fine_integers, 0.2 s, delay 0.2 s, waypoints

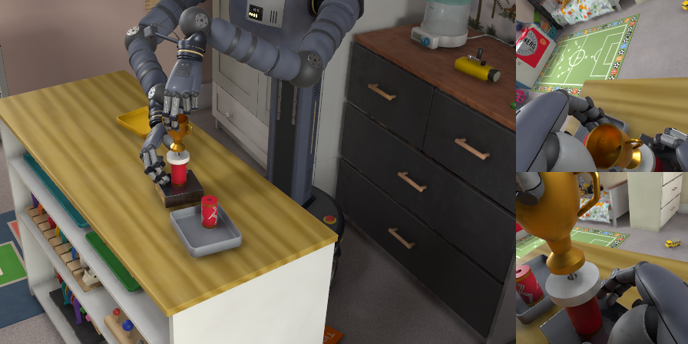R 697 96 52, 16 71 -68, 99 -14 9, 52, tips 16 14 124, 24 81 125, 6 81 125, -10 40 66, -22 39 60. L 700 114 209, 0 0 -100, -94 -34 0, 46, tips 16 -19 124, 24 -79 126, 6 -79 125, -10 -43 56, -22 -42 51. Camera 1821 978 960, -73 -42 -53, -52 85 4
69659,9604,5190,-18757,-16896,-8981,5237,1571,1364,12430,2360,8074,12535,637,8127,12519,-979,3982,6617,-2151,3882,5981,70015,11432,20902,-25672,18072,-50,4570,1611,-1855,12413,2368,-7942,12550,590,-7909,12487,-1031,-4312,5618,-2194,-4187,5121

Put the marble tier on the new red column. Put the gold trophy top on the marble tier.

69548,9554,4045,-18866,-16888,-8689,5503,1080,959,12430,2385,8128,12535,443,7888,12592,-984,3982,6629,-2134,3885,5913,70113,11291,19902,-25686,18075,-27,3157,1827,-4033,11921,2255,-6783,12414,591,-6892,12273,-1065,-4267,5567,-2127,-4101,5197
